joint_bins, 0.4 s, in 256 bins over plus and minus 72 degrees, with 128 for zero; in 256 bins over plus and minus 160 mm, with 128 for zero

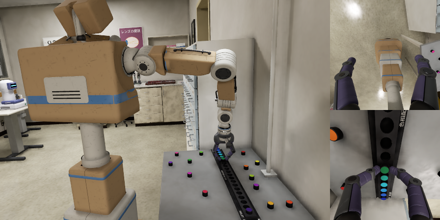R joints 27 87 -77 94 -29 -3 -12, 232 -561 31, 18 5 -98, -26 97 0, 17, tips 0 -18 146, 0 16 146. L joints 120 -7 -112 73 -74 35 -101, 407 48 330, 0 0 -100, 0 -100 0, 126, tips 0 75 146, 0 -74 147. Torso joints 627. Base. Camera -816 -608 523, 93 29 -22, 29 -96 -6

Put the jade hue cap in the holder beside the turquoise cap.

128 128 128 128 128 128 128 69 128 120 128 128 137 129 128 128 128 128 128 128 128 255 128 128 128 128 128 128 128 128 128 128
